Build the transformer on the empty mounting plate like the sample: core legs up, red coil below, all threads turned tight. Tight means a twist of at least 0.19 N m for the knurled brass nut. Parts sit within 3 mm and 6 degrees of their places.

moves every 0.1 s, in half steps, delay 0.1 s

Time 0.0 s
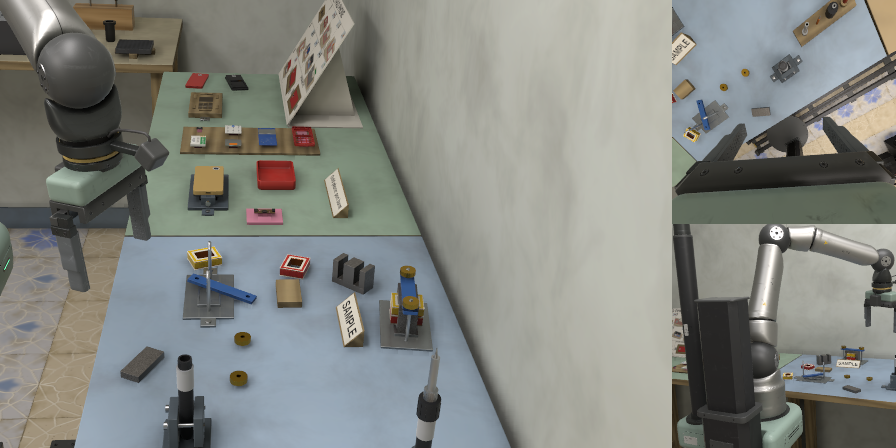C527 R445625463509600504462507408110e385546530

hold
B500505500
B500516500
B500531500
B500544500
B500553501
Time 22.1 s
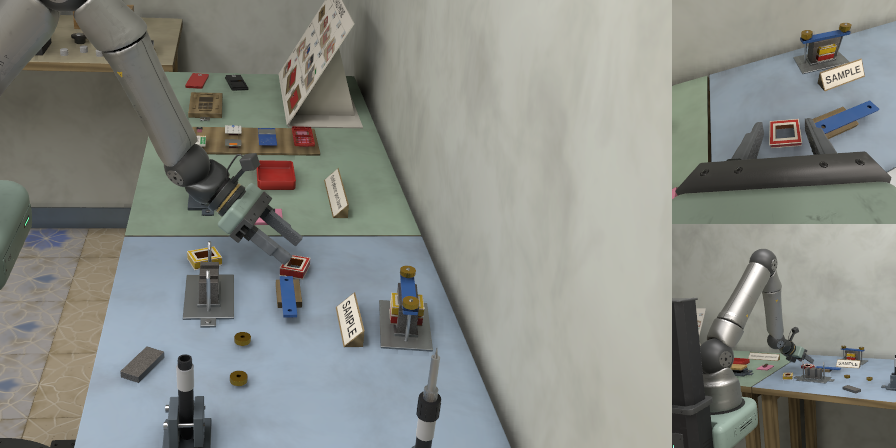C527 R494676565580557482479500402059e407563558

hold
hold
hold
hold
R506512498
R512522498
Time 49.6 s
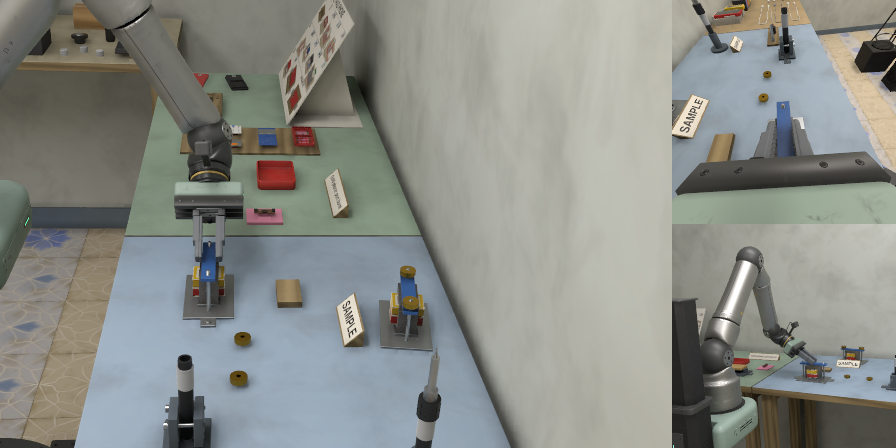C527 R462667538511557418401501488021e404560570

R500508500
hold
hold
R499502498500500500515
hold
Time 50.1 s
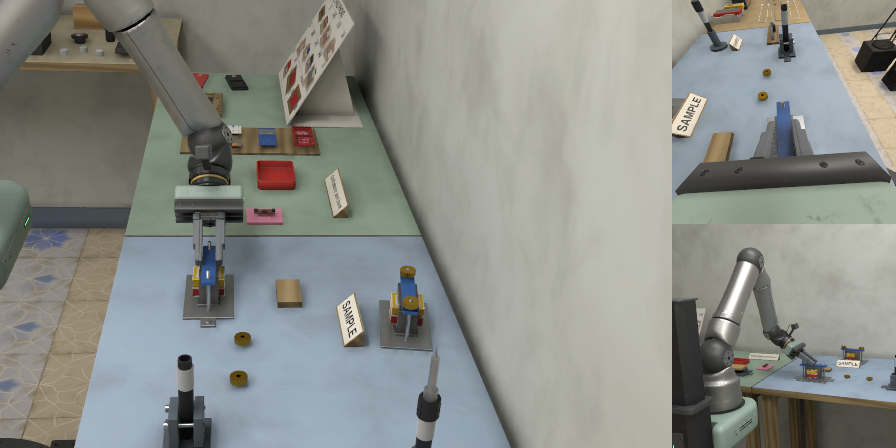C527 R462668538511557418401500488026e406561571

R500500500
hold
R500496500
R500482500
R503466495504500501500
R510450484515500502500
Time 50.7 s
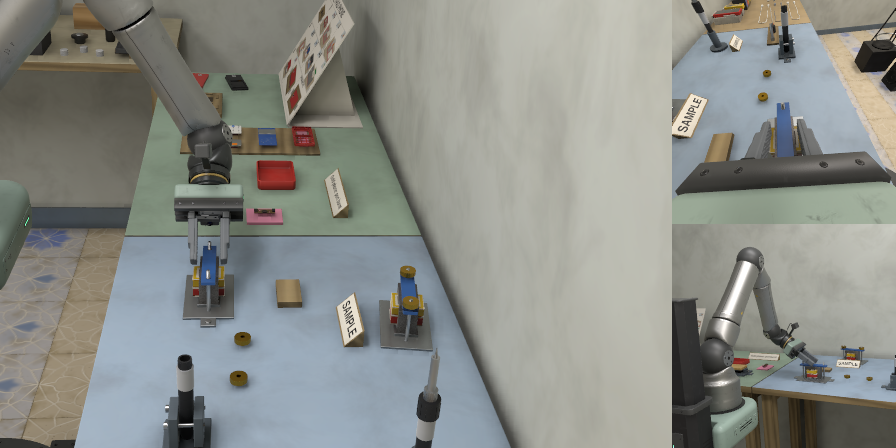C527 R462666538511557418401500488036e404560570

R517446472526500503503
R519464465533500505500
R521484460535500506500
R523498460537500504500
R522504462537500504503
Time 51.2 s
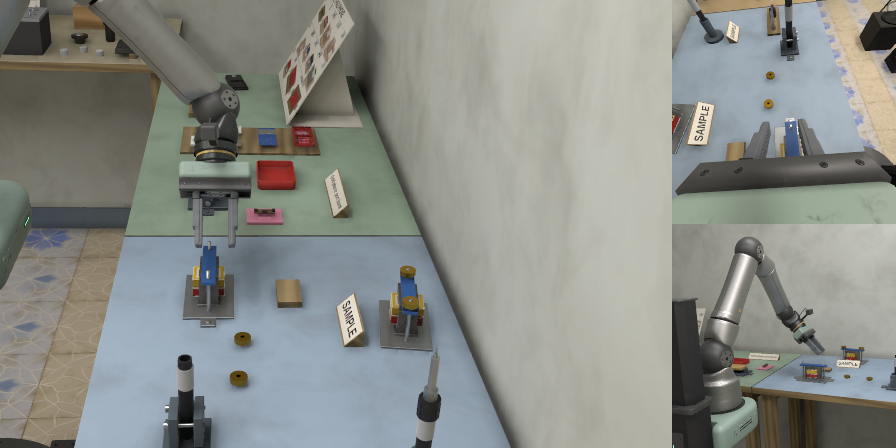C527 R466656530508575434401500488039e394553561

R522506462537498506500e495506443
R522506462537498506500e500510437
R522504462537500504500
R523504464537500504503
R522510462537500506500
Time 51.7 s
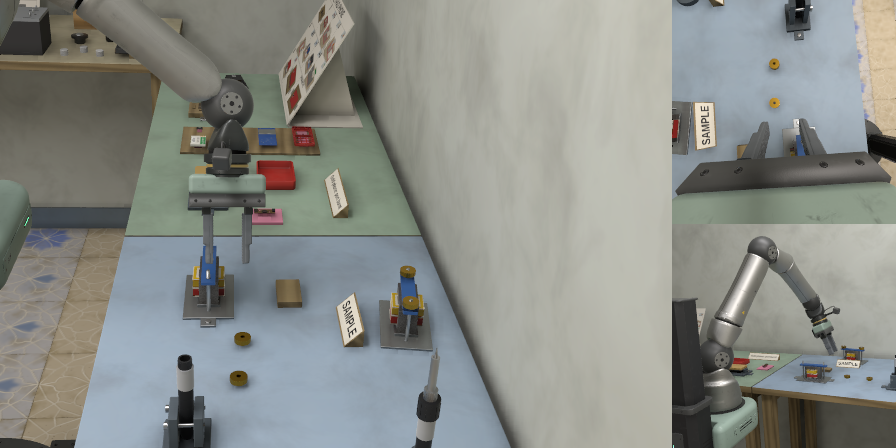C527 R472657520505593464401500488042e393554546

R522518462537500506500e511542411
R521538466535500504500e513558396
R516558470530500503500e513568398
R511574482520500502500e514566414
R504578493e514554442
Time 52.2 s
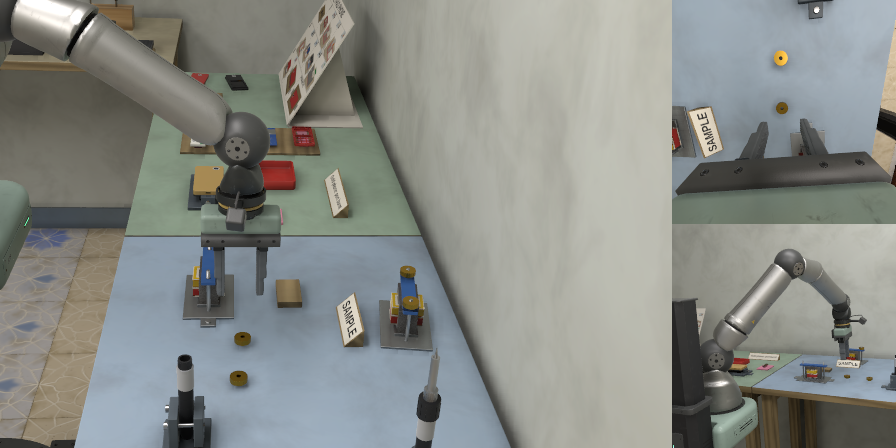C527 R478666510500600497401500488045e397568522

R502564499
R501542502
R500520500
hold
R500500500
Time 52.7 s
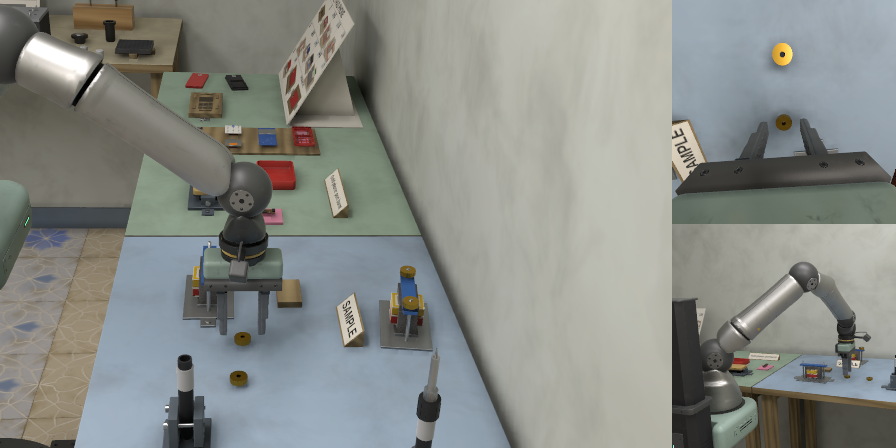C527 R478680509500600500401500488045e400577514

hold
R500502500
R500508500
R501516502
R501520502
R500518500
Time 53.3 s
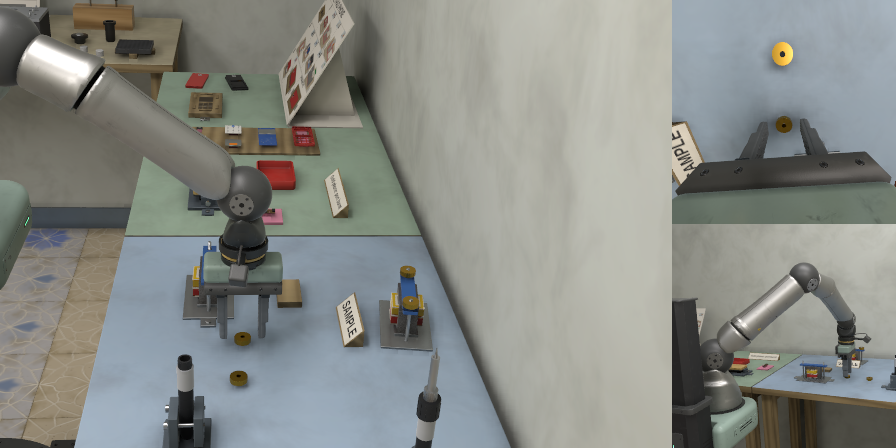C527 R478682509500600500401500488045e401578513

R499510498
hold
R500500500500500500460
R500500500500500500460
R500500500500500500466
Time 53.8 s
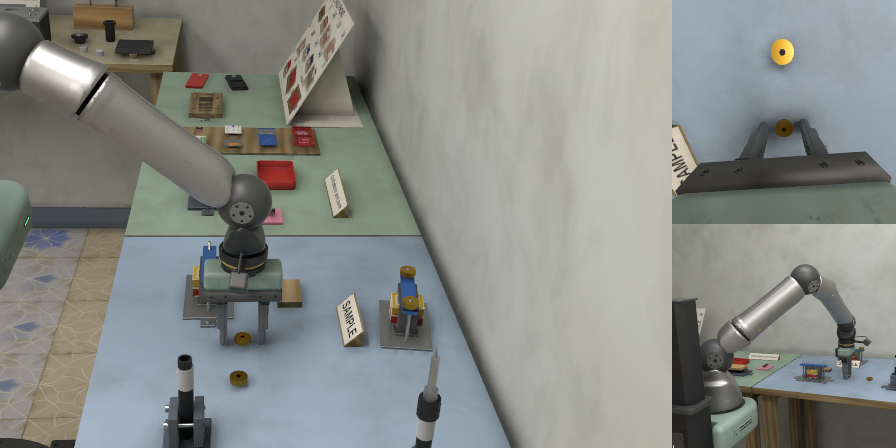C527 R478684509500600500401500488034e401579513

hold
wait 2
R500486500
R500468500
R495440506500496500500
R491420511500490500500
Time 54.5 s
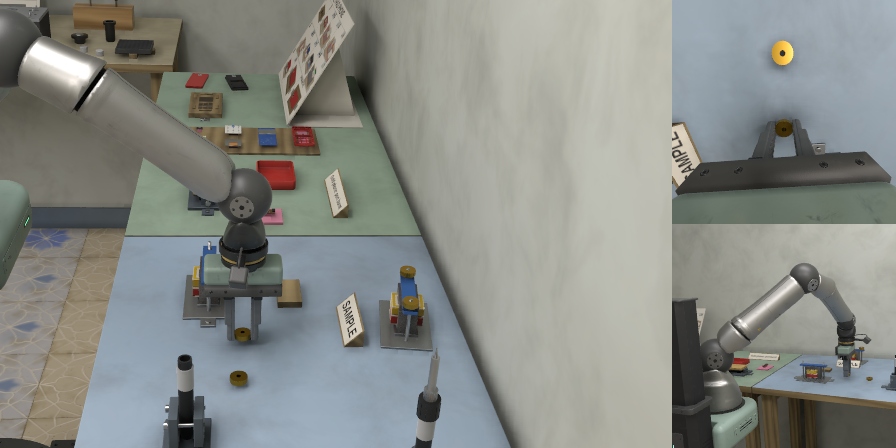C527 R478681509500600500401500488024e400577514

R482424522500480500500
R472442533500470500500
R468464539500466500500
R468476541501466502500
R468484539501464502500
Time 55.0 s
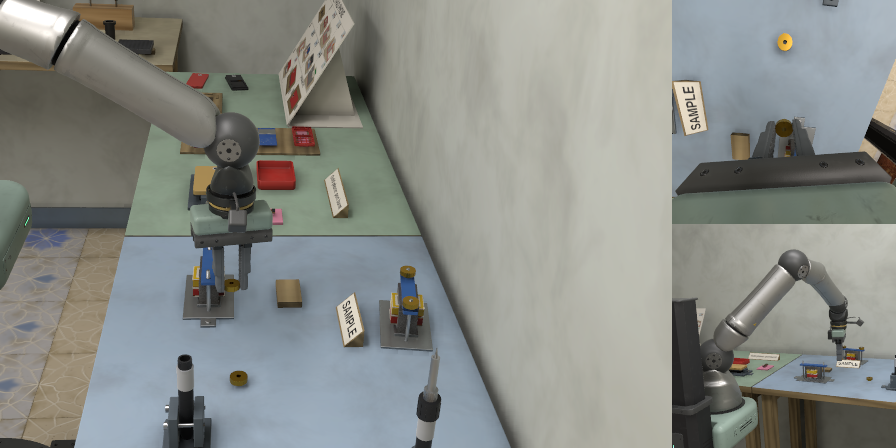C527 R473664516501600499406500467024e391566518

R468486539502464499500
R469490536502466499500
R472496533501470502500
R480508525500480500500
R489518514500490500500
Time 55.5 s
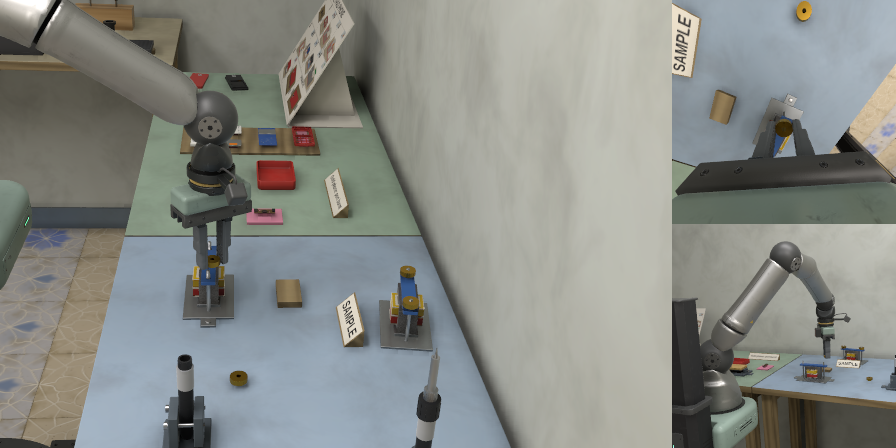C527 R464661527500600500421500438024e384560520

R495514506
hold
R499500498500500500500
hold
hold
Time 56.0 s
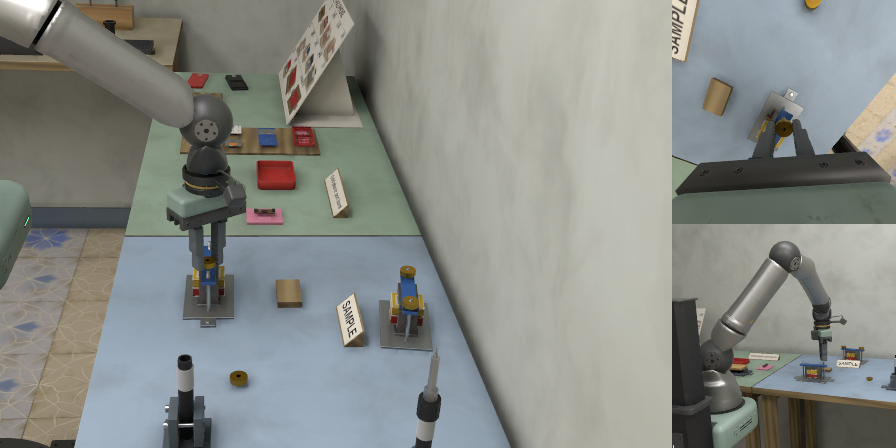C527 R463663528500600500424500435024e384561520

R500502500
R500504500
R500508500
R500510500
R500510500
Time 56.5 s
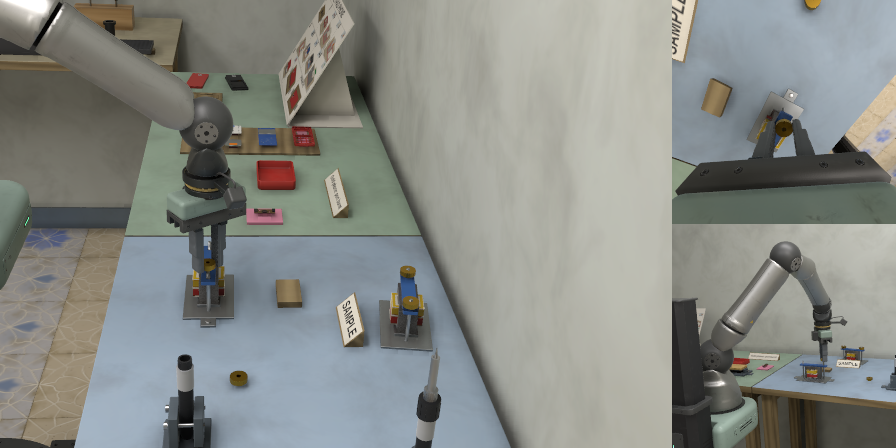C527 R463664528500600500424500435024e384561520

R500510500
R500512500
R500510500
hold
hold
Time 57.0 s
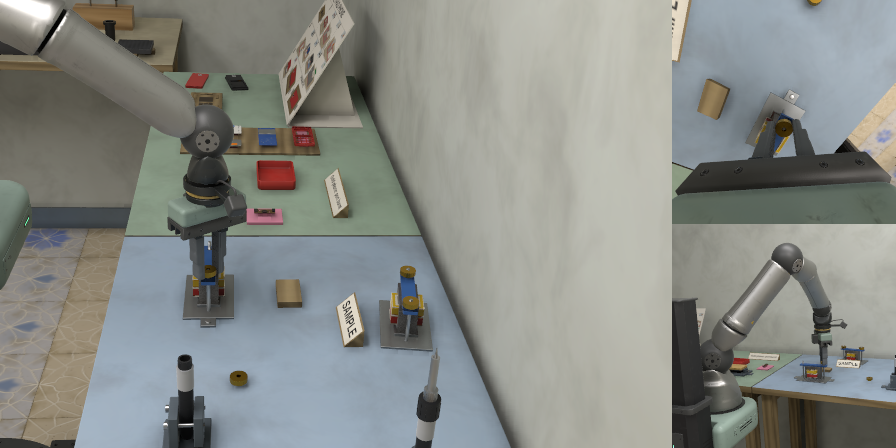C527 R463667528500600500424500435024e386562520

R500502500500544500500
R500502500500590500500
R500502500500604500500e503494516
R500502500500606500500e499502498
R500502500500606500500e502500499
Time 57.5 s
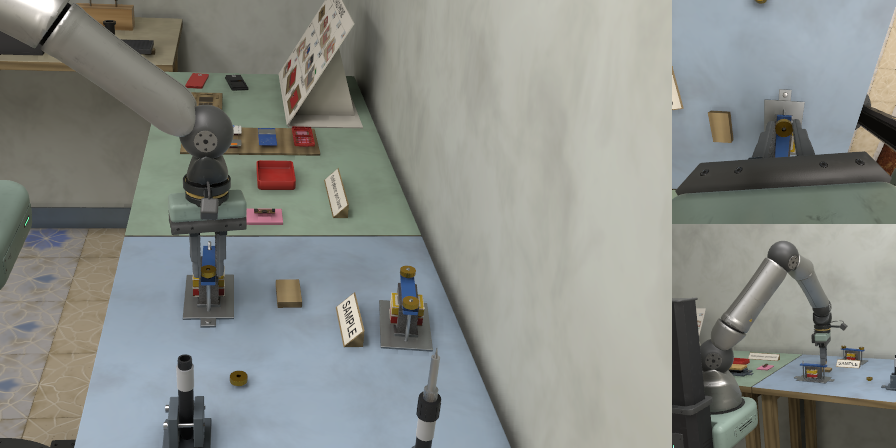C527 R463667528500600500402500482024e386560523

R500502500500606500500e501498504
R500502500500606500500
R502502499500596500510
R502502499500538500509
R502502499500472500500
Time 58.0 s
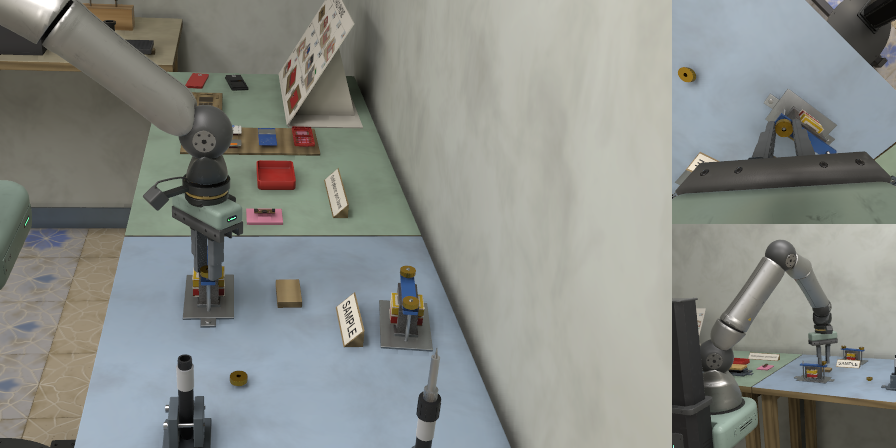C527 R463667529500600500431500572028e387559527

R500500500500426500500e493512469
R500498500500402500500
R499500498500394500500
R500500500500392500500
R500500500500392500500
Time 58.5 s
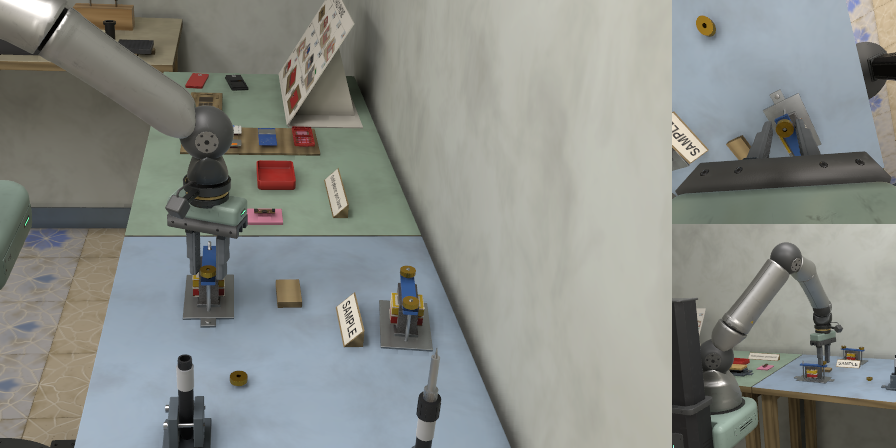C527 R463667528500600500401500515033e386562520

R500500500500392500500e491526457
R501500502500392500500
R500500500500392500500
R500500500500392500500
R500500500500392500500e493536456
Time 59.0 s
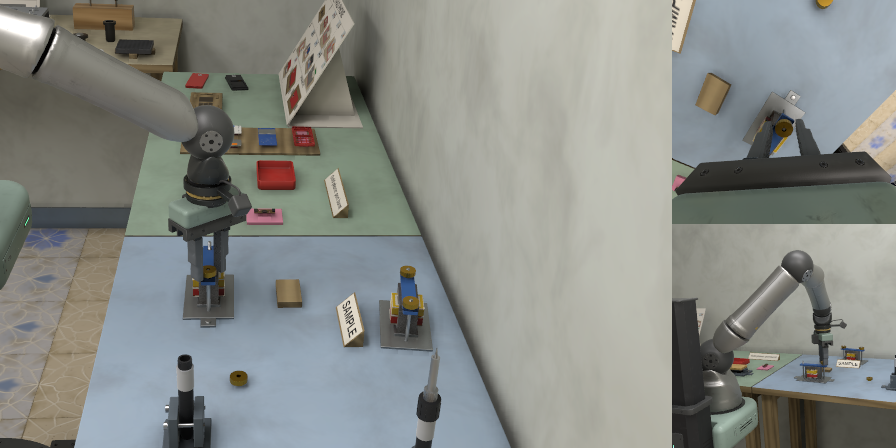C527 R463667529500600500437500422033e384569509

R500502500500392500500
R500502500500392500500
R500500500500392500500
R500500500500392500500
R500500500500392500500e498542467
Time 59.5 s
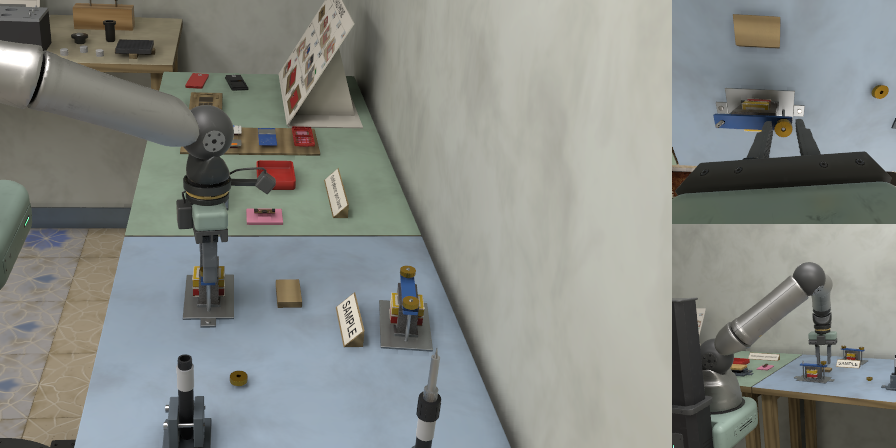C527 R463667528500600500535500406033e383579499

R500500500500392500500
R500502500500390500500
R500502500500390500500
R500500500501392502500e501542477
R500500500501392502500
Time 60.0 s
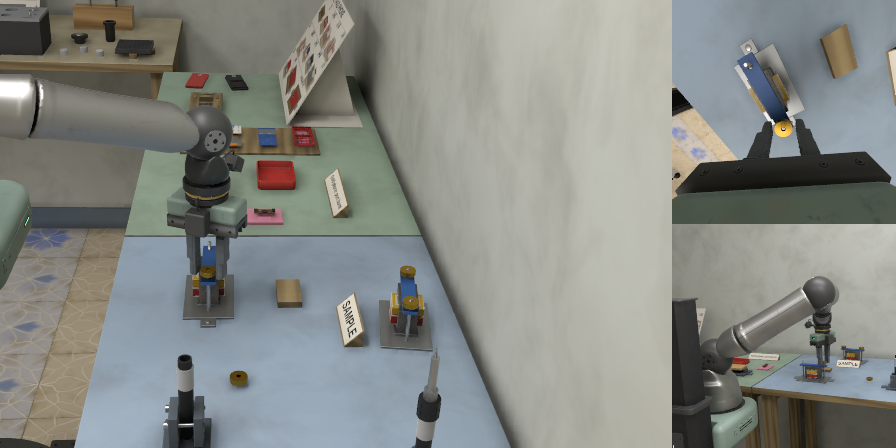C527 R463667528501600500599499483033e383589491

R500500500500392500500
R500500500500404500467
R500500500500462500500e502516493
R500502500500526500500
R500502500500572500500
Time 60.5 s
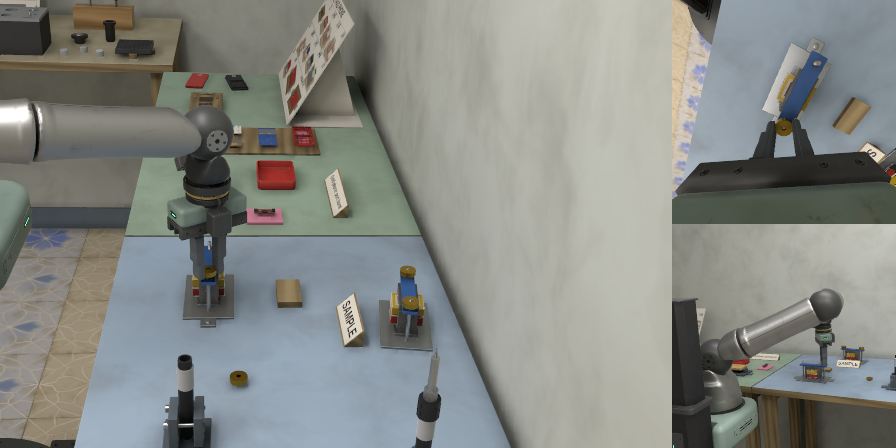C527 R463667528500600500580500560022e383598487

R500502500500598500500
R500502500500608500500e499466517
R500502500500608500500
R500502500500608500500
R500502500500610500500
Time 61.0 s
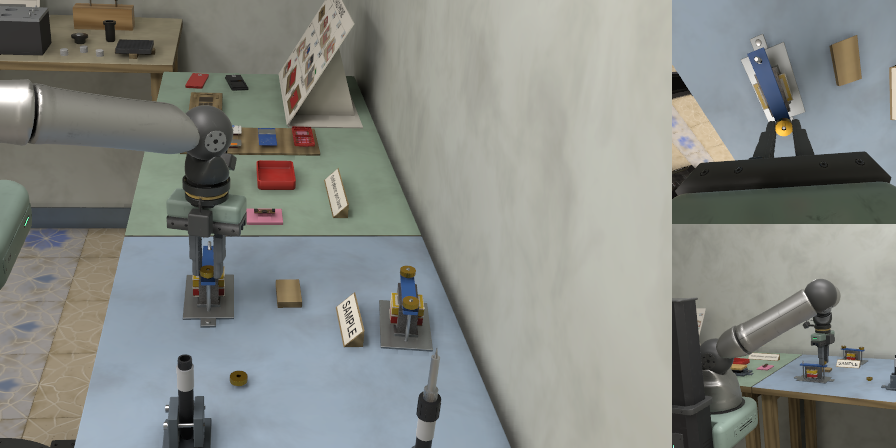C527 R463667528500600500597500477022e383589491

R502502499500610500500e501466525
R502502499500608500500
R502502499500608500500
R502502499500608500500
R502502499500608500500
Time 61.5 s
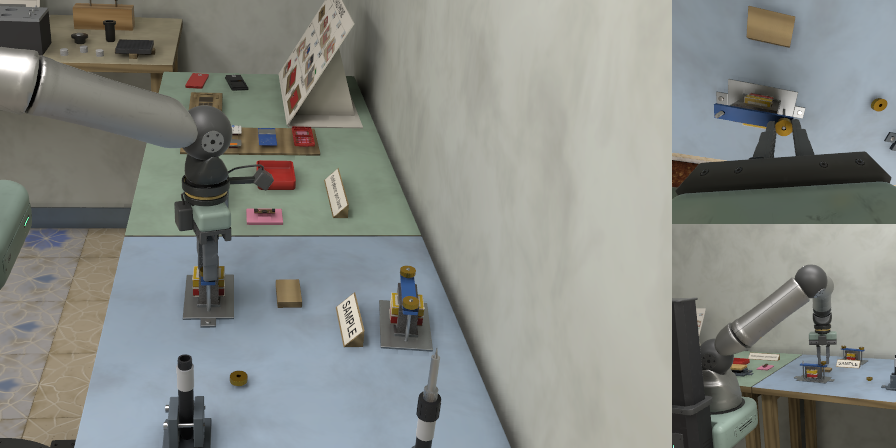C527 R463667529500600500529500404022e383578499

R502502499498608501500e506468534
R502502499498608501500
R501502498500610500500
R501502498500610500500
R501500498500608500500
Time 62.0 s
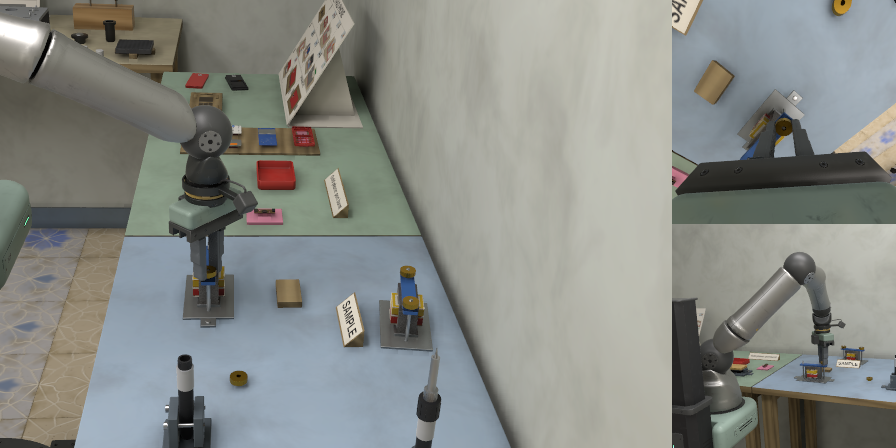C527 R463667529500600500432501427022e384569509

R501500498500608500500
R501500498498608501500e507480538
R501500498498608501500
R501500498500608500500
R501500496500610500500
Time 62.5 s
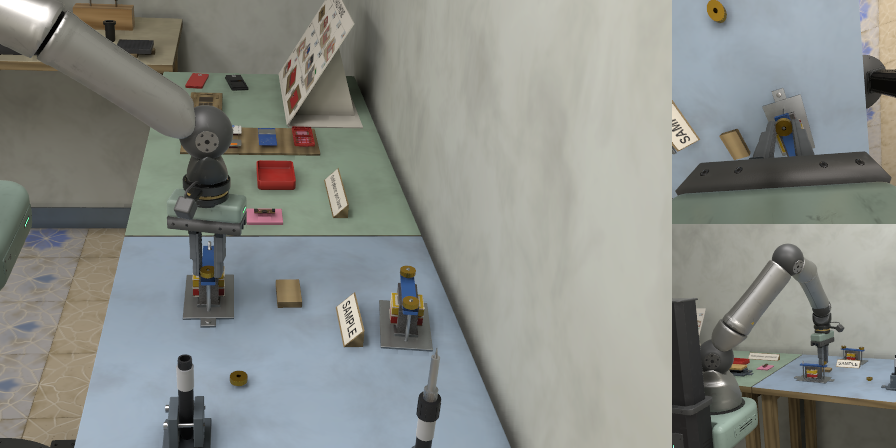C527 R463667529500600500402500521022e386562520

R499500496500598500511
R499500498500538500500
R499500498498474501500
R500500500498428501500
R500502500500402500500e494518460
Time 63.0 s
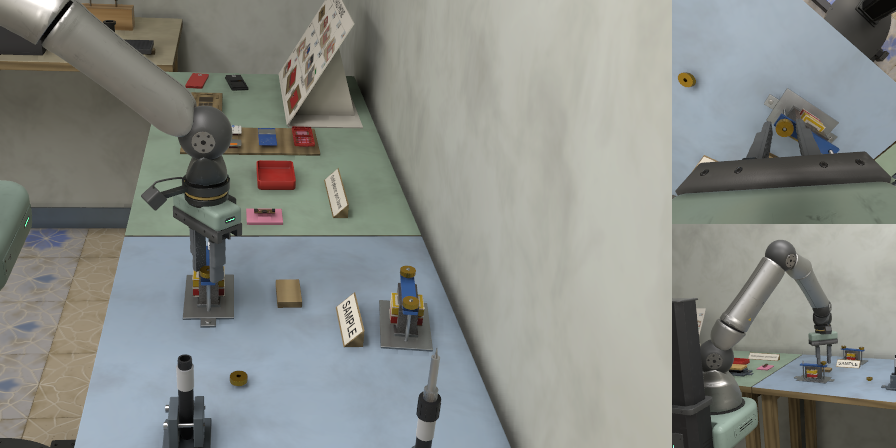C527 R463667528501600500425501567033e387559526

R499502498500392500500
R500500500500392500500
R501500502500392500500
R500500500500392500500e493528456
R500500500500392500500
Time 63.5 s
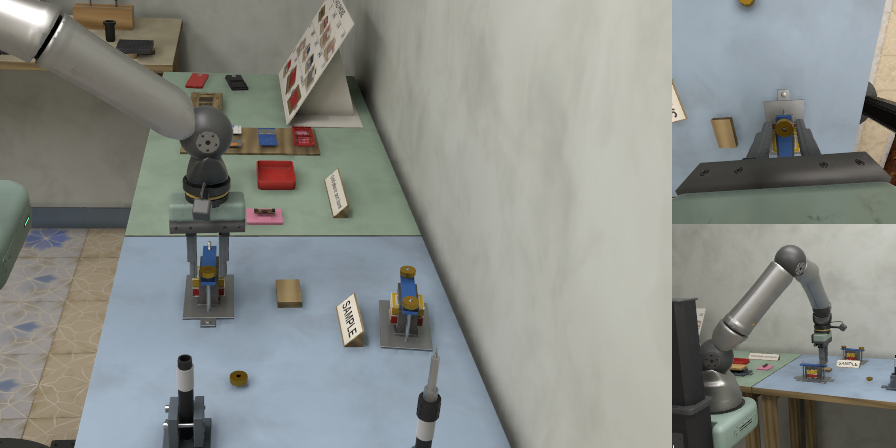C527 R463667529500600500404500474033e385564515

R500500500500392500500
R500502500500392500500
R500502500500392500500e494536460
R500500500500392500500
R500500500500392500500
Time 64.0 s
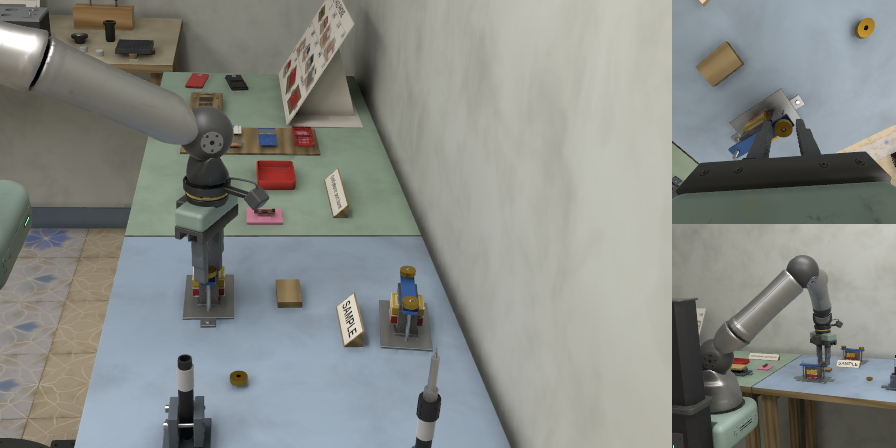C527 R463667528500600500474500403033e383573504

R500500500500392500500
R500500500500390500500e498542465
R500500500500390500500
R500502500500392500500
R500500500500392500500
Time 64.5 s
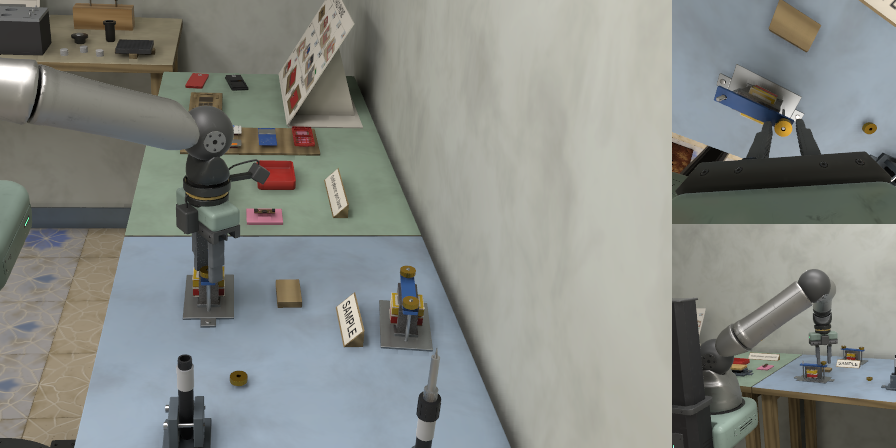C527 R463667528500600500570500429033e383584495

R500500500500392500500e501540475
R500500500500392500500
R500502500500392500500
R500502500500392500500e503538482
R500500500500400500500
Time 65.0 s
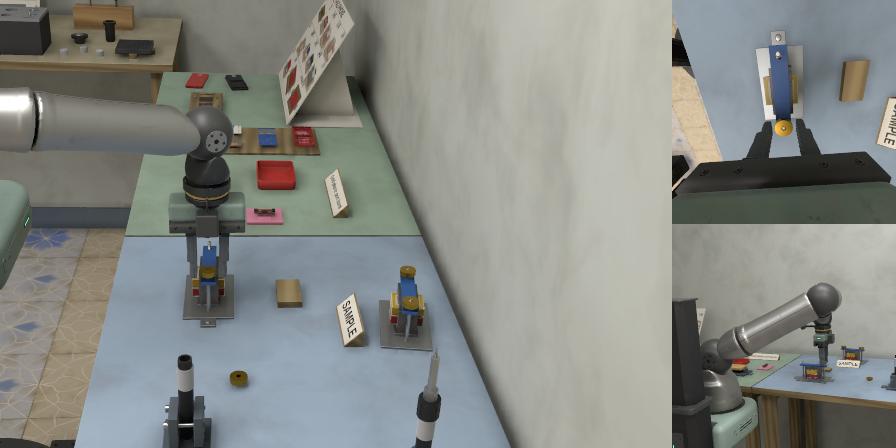C527 R463667528500600500597500524033e383594489

R500500500500438500500
R500500500500478500500
hold
hold
R501500502500504500467
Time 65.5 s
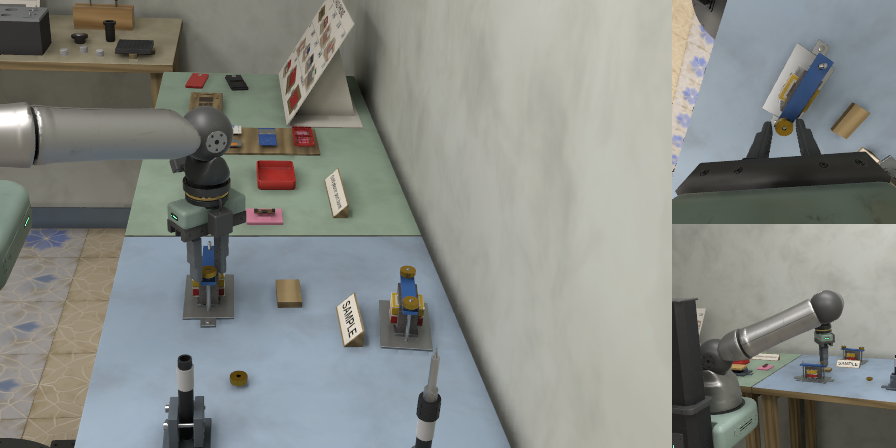C527 R463667528500600500574500567033e383599486

R501500502500514500500
R498500501500550500500
R500500500500584500500e499476511
R500500500500598500500
R500500500500600500500
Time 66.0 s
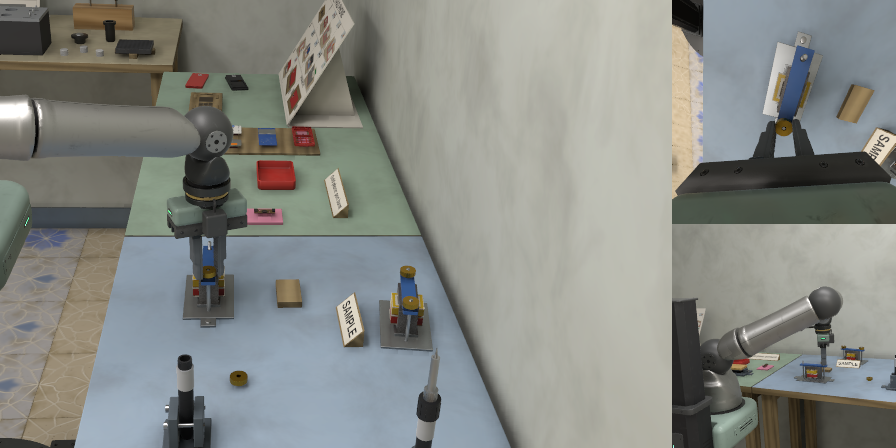C527 R463667528500600500593500536022e383595488

R500500500500602500500e499468517
R500500500500602500500
R500500500500602500500
R502500499500600500500
R502500499500600500500e501468525
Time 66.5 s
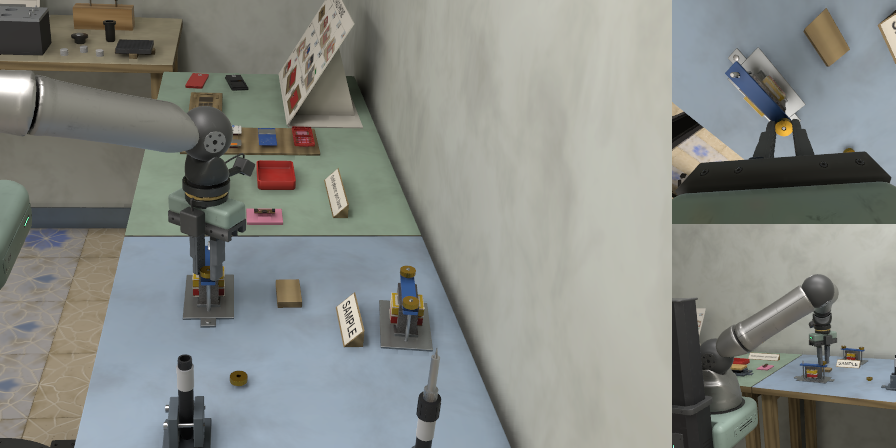C527 R463667528500600500583500444022e383586493

R502500499500602500500
R502500499500602500500
R502500499500602500500
R502500499500600500500e503468530
R502500499500600500500
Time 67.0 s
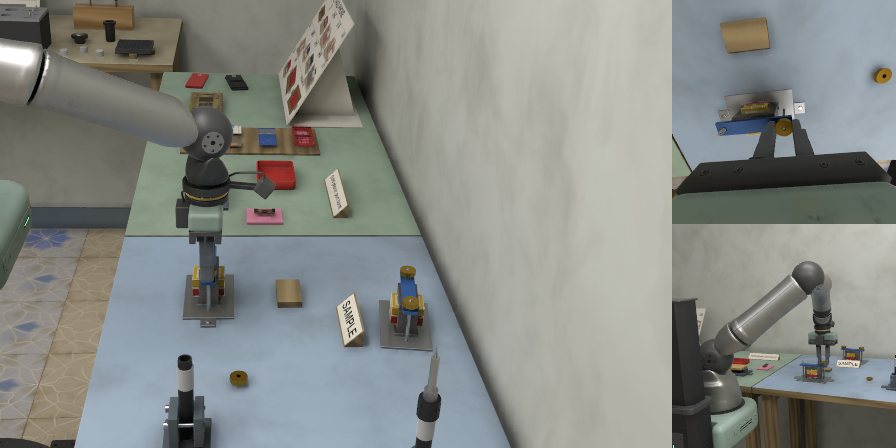C527 R463668529500600501500501400022e383576501

R502500499498602501500
R501500498498602501500
R501500498500600500500e504474534
R501500498498600501500
R501500498498602501500
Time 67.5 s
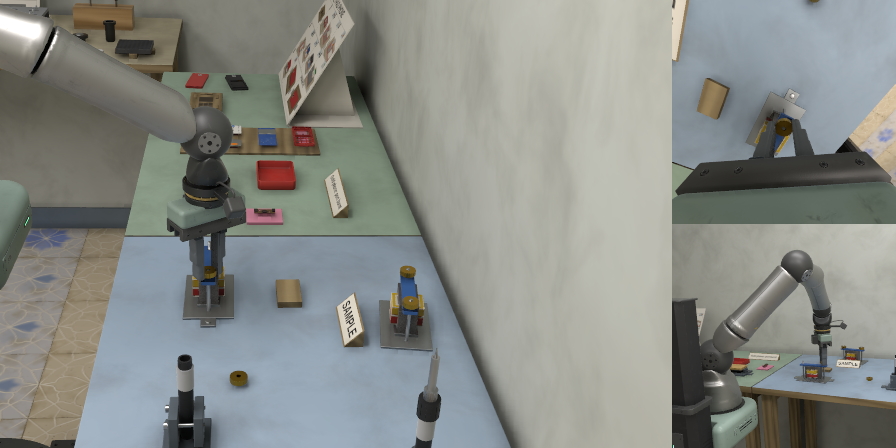C527 R463668529500600501418501443022e384568511

R501500498498602501500e506478534
R501500498500600500500
R501500498500600500500
R501500496498602501500
R499500496498590501511
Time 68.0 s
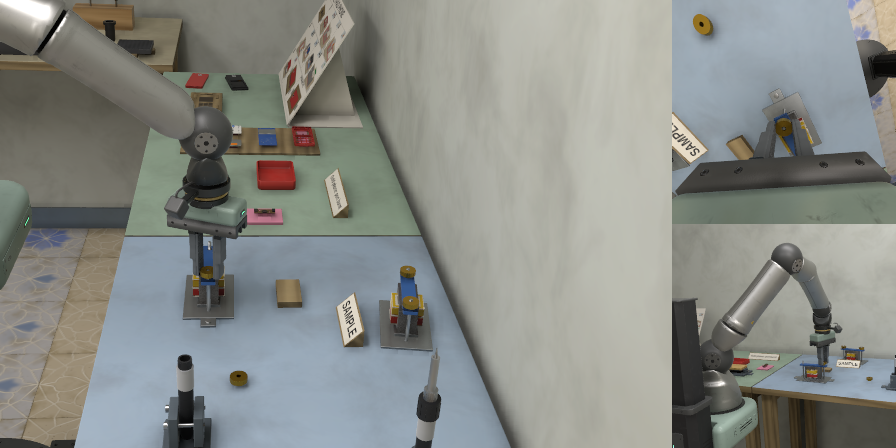C527 R463668529501600501406500535022e386561521

R499500498500536500500
R499500498500472500500
R499500498498426501500
R500500500498402501500e493520462
R500500500500394500500
